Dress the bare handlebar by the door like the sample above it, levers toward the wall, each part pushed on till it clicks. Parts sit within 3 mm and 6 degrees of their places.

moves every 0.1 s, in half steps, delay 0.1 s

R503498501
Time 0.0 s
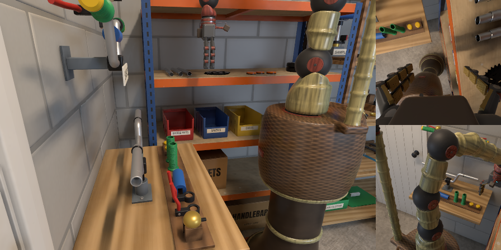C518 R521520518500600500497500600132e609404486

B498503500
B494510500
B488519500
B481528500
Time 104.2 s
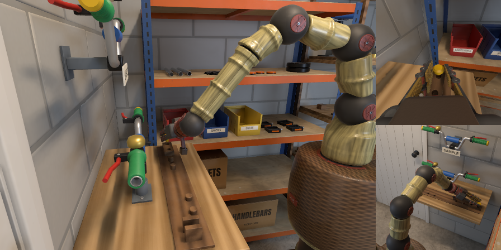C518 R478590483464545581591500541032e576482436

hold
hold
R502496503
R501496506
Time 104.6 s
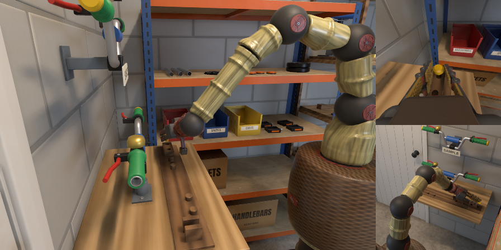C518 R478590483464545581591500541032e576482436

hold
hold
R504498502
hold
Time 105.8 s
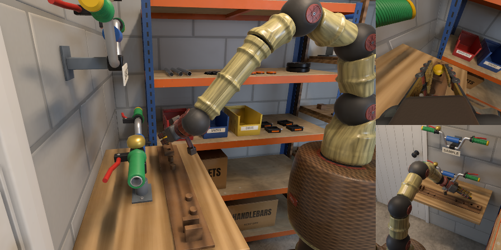C518 R480582459462548579578471555032e580477428

R522454367515468459500
R523452369516468460500
R523452369516468460500
R523452369517466462500
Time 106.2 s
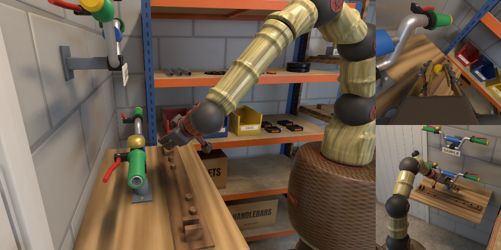C518 R484573432459551576553446565031e586472417

R523452369517464462500
R523452369518460464500
R522452367518458464500
R521452365518454464500
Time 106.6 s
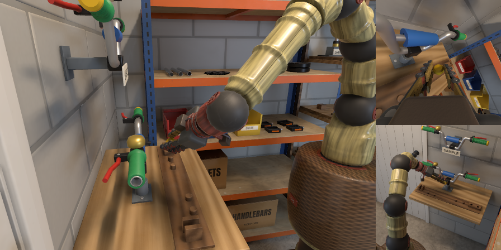C518 R488564405453553571519428566031e592469408

R518454364520450463500
R514456366523446464500
R511460364524442463500
R507462361525436464500
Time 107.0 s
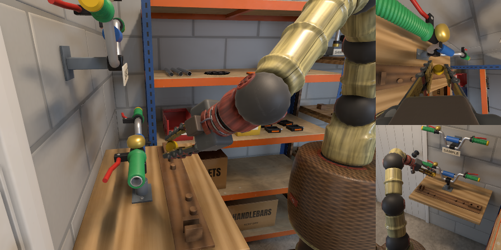C518 R491556378444556561477419554031e597466400

R501466360526430466500
R493472361527426468500
R484480361531422470500
R469498379528432477500
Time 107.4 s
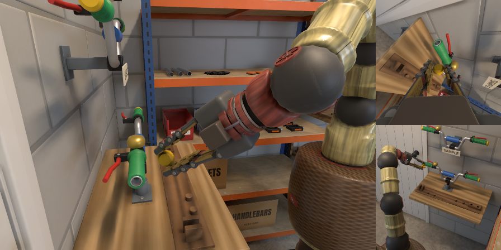C518 R491551350433561543440422518031e601466394

R455518408521446485500
R453526444511466491500
R464524475
R481510495
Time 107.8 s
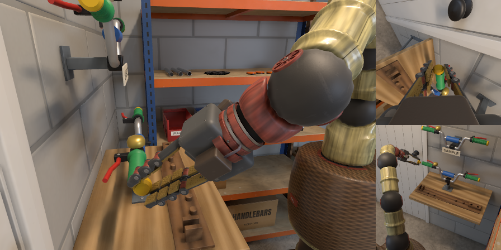C518 R482555332429564528431429486031e596472387

hold
R500496504
hold
hold
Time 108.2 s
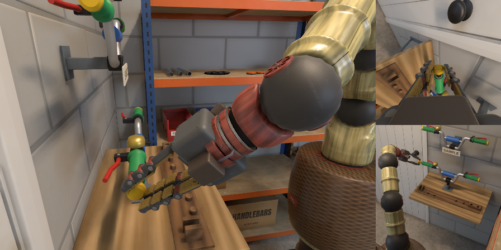C518 R481556332428564528431429487031e596472387

hold
hold
R503496505
R502496511498498501500
R499496514
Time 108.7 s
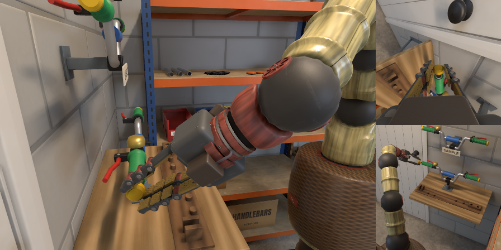C518 R481556332428564528431429487031e596472387

R497496515
R499498514
R501498513
R501496513
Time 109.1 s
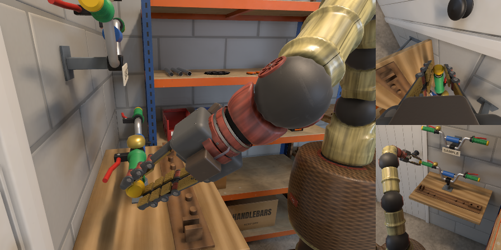C518 R480556335428564527432428487031e596471389

R500496516
R499496514
hold
hold
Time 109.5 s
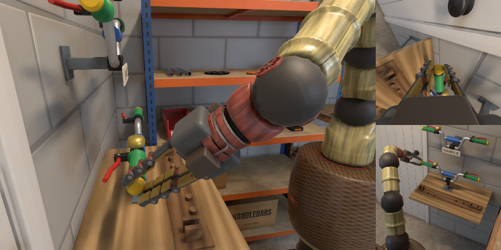C518 R480556337428564527432428486031e596470390

hold
R499498510501502502500
R498498520503502501500
R496498528503502501500
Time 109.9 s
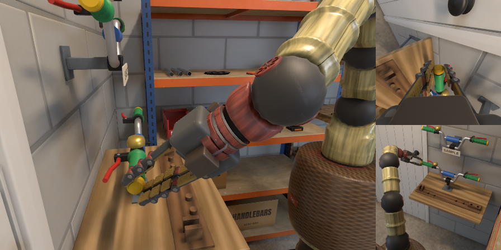C518 R480556337428564527432428487031e596470390

R495498531503504501500
R493498536505506501500
R493498539507508500500
R493498539
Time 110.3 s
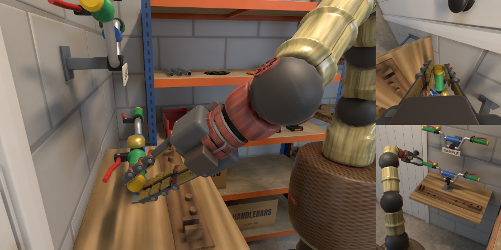C518 R479556339428563528432428486031e596469392

hold
R493498539505506501500
hold
hold
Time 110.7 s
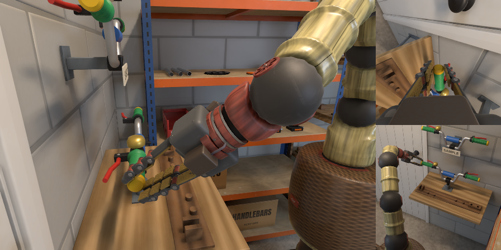C518 R479556339428563528432428486031e597469392

R497498523504504500512
R500498507503502501500
R499498505503502501500
hold
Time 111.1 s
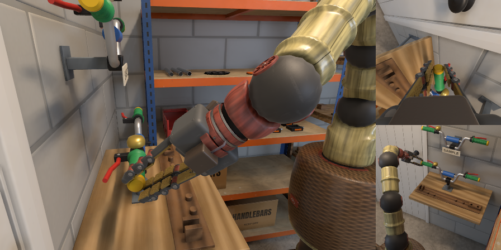C518 R479556339428564526432428486031e597468393

hold
hold
hold
hold
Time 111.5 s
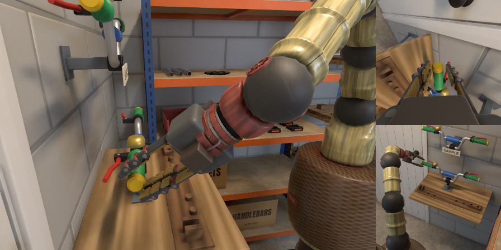C518 R478556340428563528432428486044e596470391

R504496500
hold
hold
hold
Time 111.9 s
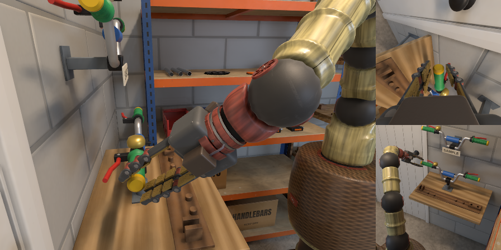C518 R479556339428563529432428486044e596470391

R515482505
R533468509
R554444513498500501500
R566434517
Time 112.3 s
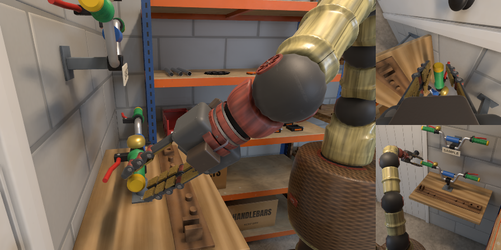C518 R481554340428563529432428486044e598468392

R565432515
R556444513
R540460509
R525474506
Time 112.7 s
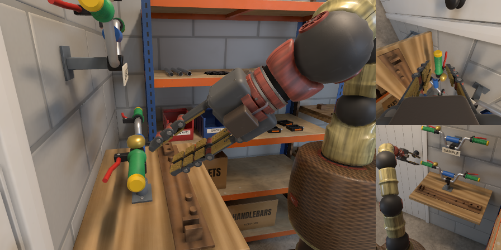C518 R494542342427563528432428486044e607459399

R512486505
hold
hold
hold
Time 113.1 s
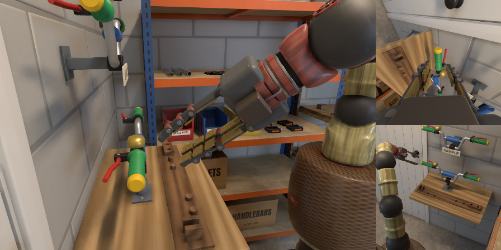C518 R497539343428563528432428486044e610457400

hold
hold
hold
hold
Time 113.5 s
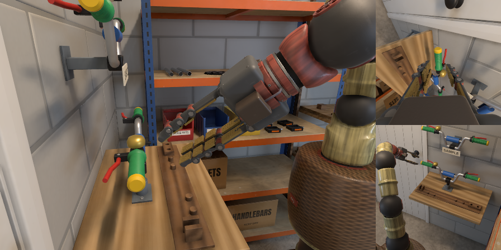C518 R497539343428563528432428486044e610457400

hold
hold
hold
hold
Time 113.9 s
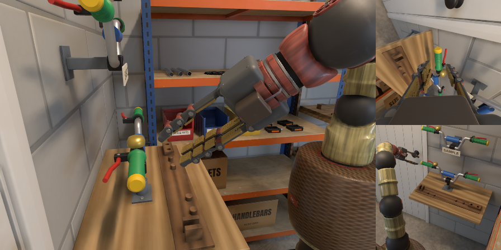C518 R497539343428563528432428486044e610457400

done
